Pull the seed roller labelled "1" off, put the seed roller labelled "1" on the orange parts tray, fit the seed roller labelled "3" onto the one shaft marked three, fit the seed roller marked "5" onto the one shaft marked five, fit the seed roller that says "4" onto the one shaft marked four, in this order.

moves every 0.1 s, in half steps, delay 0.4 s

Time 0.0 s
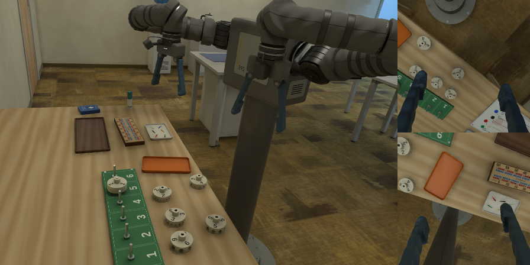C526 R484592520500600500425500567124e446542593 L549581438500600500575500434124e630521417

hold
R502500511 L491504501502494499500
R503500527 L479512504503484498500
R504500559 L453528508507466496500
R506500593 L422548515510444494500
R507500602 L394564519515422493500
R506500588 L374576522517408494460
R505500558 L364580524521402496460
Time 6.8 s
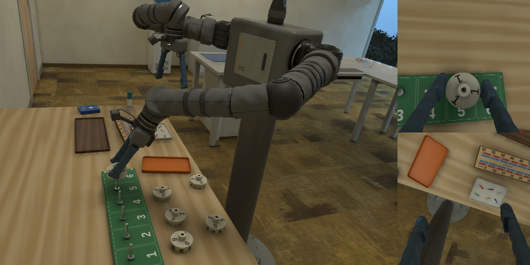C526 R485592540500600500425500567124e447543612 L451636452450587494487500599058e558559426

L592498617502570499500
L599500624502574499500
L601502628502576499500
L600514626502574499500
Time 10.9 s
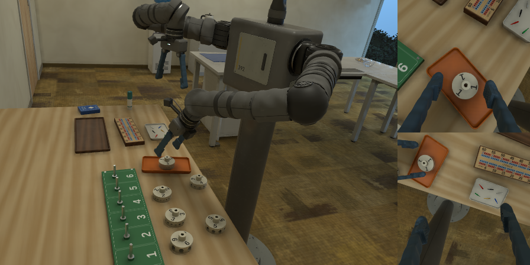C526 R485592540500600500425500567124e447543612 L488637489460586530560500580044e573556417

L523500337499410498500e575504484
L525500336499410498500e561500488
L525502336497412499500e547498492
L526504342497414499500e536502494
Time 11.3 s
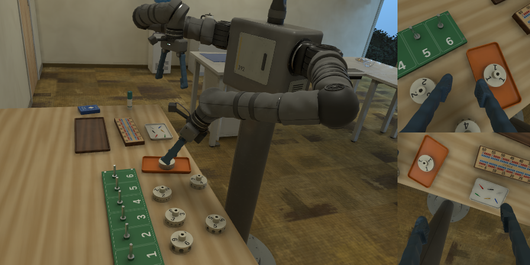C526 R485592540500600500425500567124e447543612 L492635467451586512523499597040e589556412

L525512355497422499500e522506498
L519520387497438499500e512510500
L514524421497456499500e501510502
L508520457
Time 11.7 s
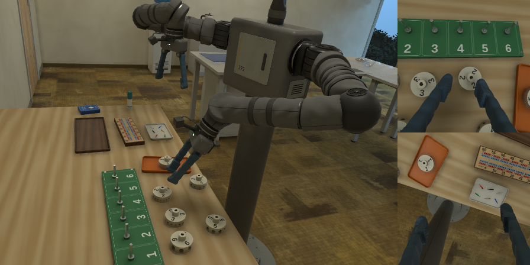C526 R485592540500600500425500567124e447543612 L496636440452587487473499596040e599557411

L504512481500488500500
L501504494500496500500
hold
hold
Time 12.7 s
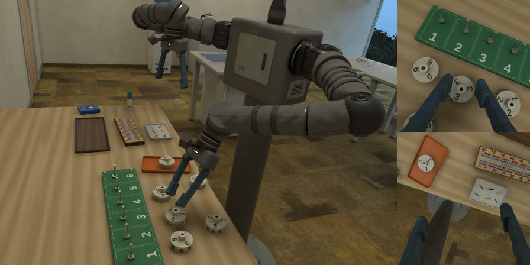C526 R485592540500600500425500567124e447543612 L499639424458587473445500583040e600559411

L501548502
L500540500
L500528500
hold
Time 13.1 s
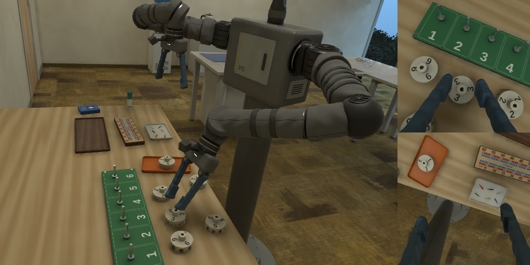C526 R485592540500600500425500567124e447543612 L499644424458587473445500584040e599562411

hold
hold
L500500500500500500460
hold
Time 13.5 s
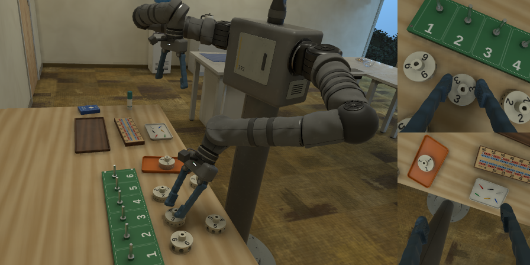C526 R485592540500600500425500567124e447543612 L499650424458587473445500583040e599565412

L500502500
hold
hold
L500500500
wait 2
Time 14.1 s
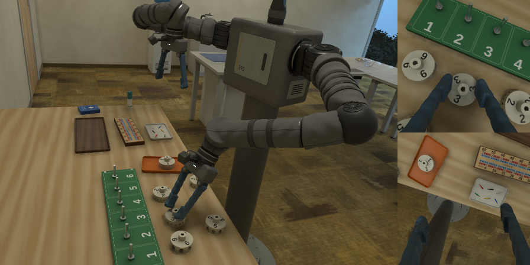C526 R485592540500600500425500567124e447543612 L499651424458587473445500583027e599565412

L500488500
L500474500
L497444499500502500500
L493422500500506500500e507454493
L475410497500522500500
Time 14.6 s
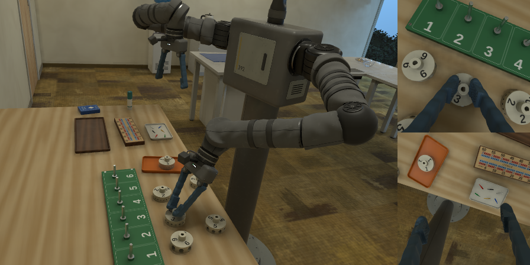C526 R485592540500600500425500567124e447543612 L499651424458587473445500583018e599565412

L452412495500542500500
L424434491502566499500
L404456489502584499500
L395476487500592500500e443482507
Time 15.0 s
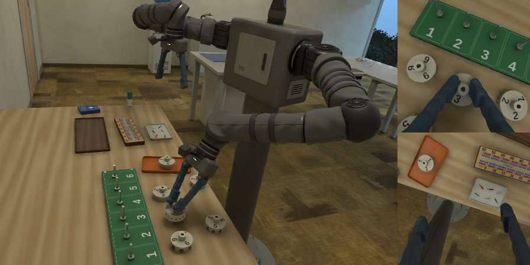C526 R485592540500600500425500567124e447543612 L498642424457586473447500585018e600559411

L397486486499590503500e429490514
L402494486500586504500
L403500485500584504500
L413506489500578504500
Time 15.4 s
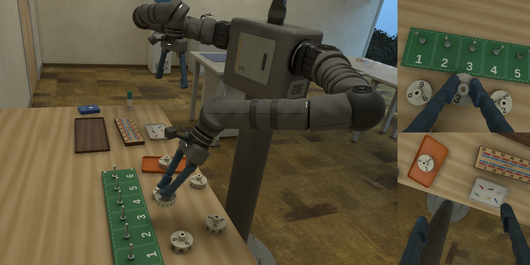C526 R485592540500600500425500567124e447543612 L484631422452588494488500599018e595554411

L431516496499562503500
L454518498499542503500
L476516499
hold
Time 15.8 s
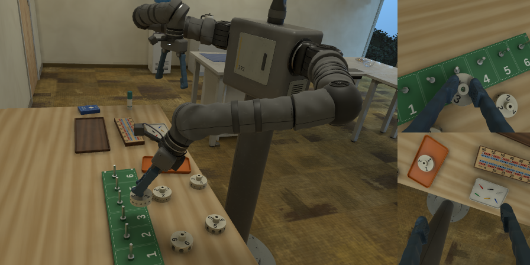C526 R485592540500600500425500567124e447543612 L470631420454587515530499595018e579556415

hold
L500500500500502500500
hold
hold
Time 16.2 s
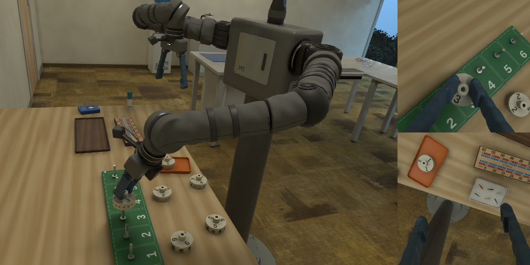C526 R485592540500600500425500567124e447543612 L463634419458587526551499586018e570559419

hold
L500502500
L500506500
L500508500
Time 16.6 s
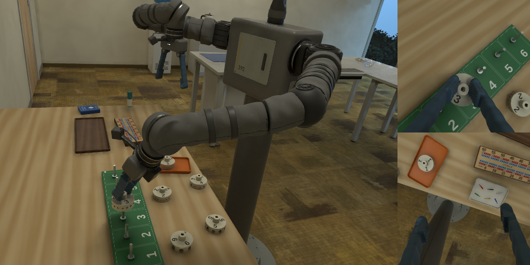C526 R485592540500600500425500567124e447543612 L463634419458587526552500585018e570559419

L500508500
L500508500
L500508500
L500512500
L500514500
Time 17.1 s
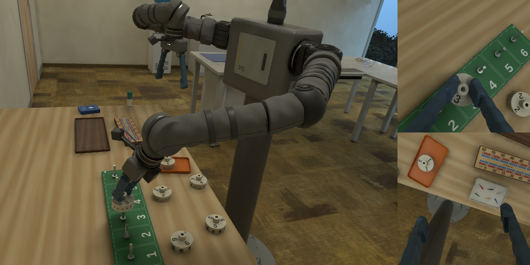C526 R485592540500600500425500567124e447543612 L463635419458587526552499585018e570560419

hold
hold
hold
hold
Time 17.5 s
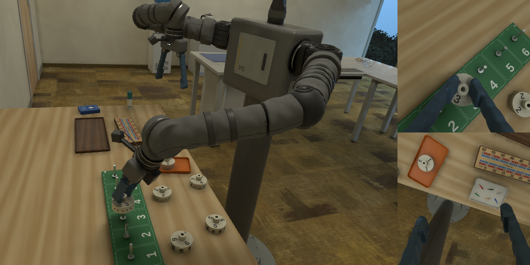C526 R485592540500600500425500567124e447543612 L463636419458587526552499585018e570561420

L500510500
L500518500
L500528500
L500532500
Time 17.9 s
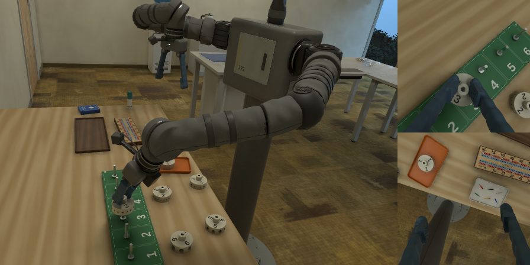C526 R485592540500600500425500567124e447543612 L463638419458587526552499585018e569561420

L500532500
L500532500
L500530500
L500526500
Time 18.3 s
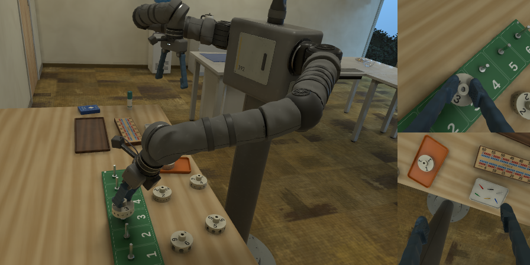C526 R485592540500600500425500567124e447543612 L463641419458587526552499585018e569563420

L500518500
hold
hold
L500504500
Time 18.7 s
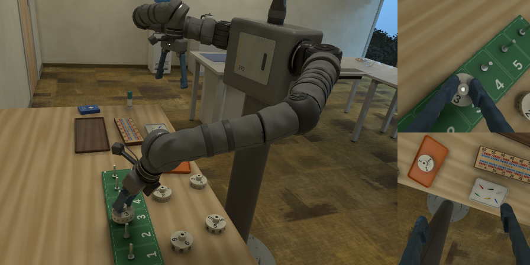C526 R485592540500600500425500567124e447543612 L463645419458587526552500585018e568566421

L500500500500500500514
hold
hold
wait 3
L500488500
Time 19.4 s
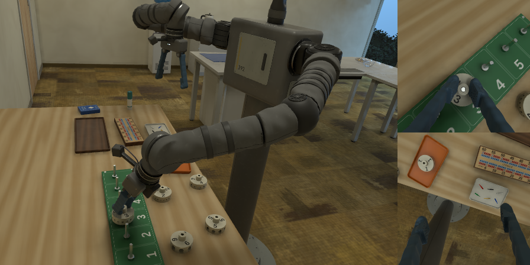C526 R485592540500600500425500567124e447543612 L463646419458587526552500585031e568566421

L500476500
L507456500500504500500
L519444500500510500508
L549448503500526500500
L581464506500542500500
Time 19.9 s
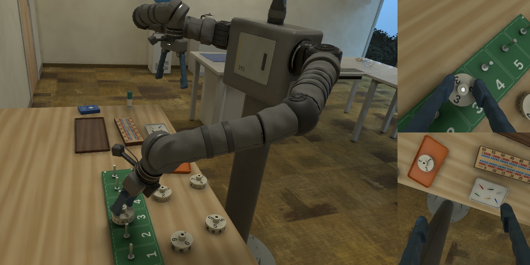C526 R485592540500600500425500567124e447543612 L463644419458587526552500585032e569565421

L617482507500560500500
L645492509502574499500
L660498511502584499500
L667498511502588499500
